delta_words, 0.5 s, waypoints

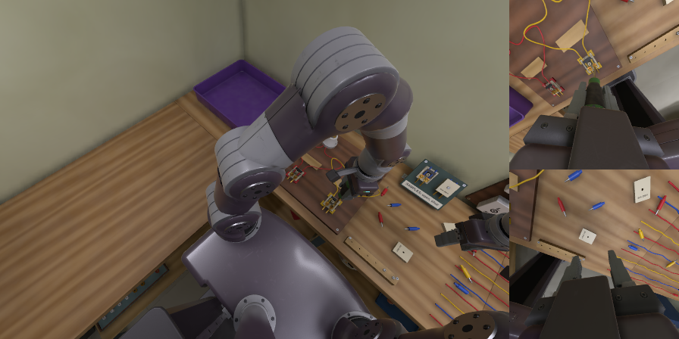R 517 571 94, 1 100 0, 99 -1 -17, 52. L 275 581 245, 0 100 0, 0 0 -100, 30. Base. Camera 743, 0 88 48, 100 0 0

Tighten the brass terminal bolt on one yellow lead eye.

R right 0 L right 2 down 1 away 3 tipaway 1 cw 68 close 9 B500500500
